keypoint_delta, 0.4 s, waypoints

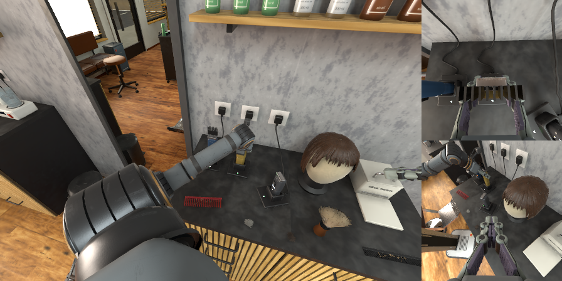R 472 375 281, -54 66 52, 79 19 59, 0. L 143 579 574, 16 82 55, 96 0 -28, 43. Camera 710, 0 68 74, 100 0 0

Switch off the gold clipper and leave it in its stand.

R500500500496499497503501502 L500490500492499503510499497
